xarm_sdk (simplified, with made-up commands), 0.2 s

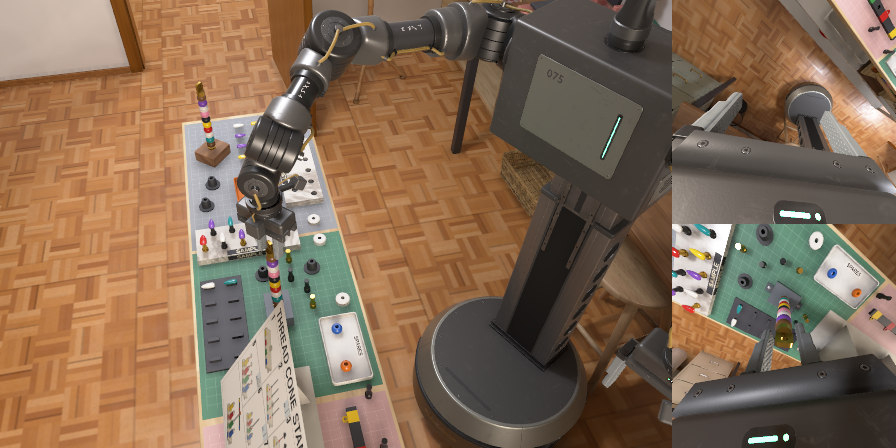R 654 -279 239, 0 0 -100, -30 95 0, 31. L 484 402 403, 0 0 -100, 0 -100 0, 110. Camera 1032 405 1160, -42 -52 -74, -78 63 0
right.set_servo_cartesian([653.8, -278.7, 239.1, -179.8, -0.2, -162.5])
right.set_gripper_position(242)
left.set_servo_cartesian([483.8, 402.2, 402.6, -180.0, 0.0, -0.1])
left.set_gripper_position(850)

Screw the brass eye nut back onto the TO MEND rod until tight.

right.set_servo_cartesian([654.2, -279.1, 240.4, -179.9, -0.2, -132.0])
left.set_servo_cartesian([484.1, 402.1, 402.5, -180.0, 0.0, -0.1])
